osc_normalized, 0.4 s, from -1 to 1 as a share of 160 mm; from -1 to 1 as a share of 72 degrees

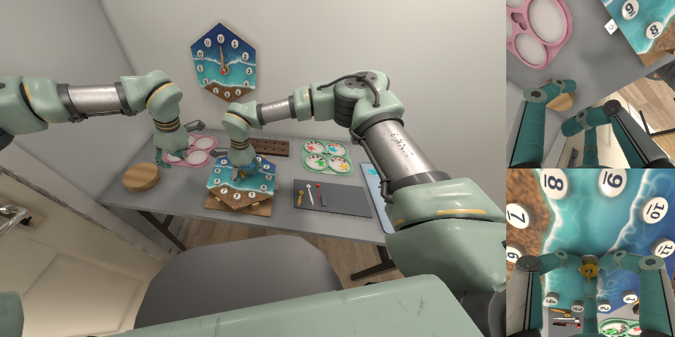R 506 -32 58, 0 0 -100, 82 -57 0, 28, tips 0 -22 132, 19 11 133, -19 11 133. L 519 177 151, 10 16 -98, -49 -85 -19, 46, tips 0 -29 102, 28 -16 147, -28 -16 147. Base. Camera 104 -11 559, 64 -10 -76, -15 -99 0

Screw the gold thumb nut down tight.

[0.001, 0.005, -0.002, -0.001, 0.001, 0.536, 0.61, 0.000, 0.000, 0.000, 0.000, 0.000, 0.000, 0.000, 0.000, 0.000, 0.000, 0.000, 0.000, 0.000, 0.000, 0.000, 0.36, 0.000, 0.000, 0.000, 0.000, 0.000, 0.000, 0.000, 0.000, 0.000, 0.000, 0.000, 0.000]
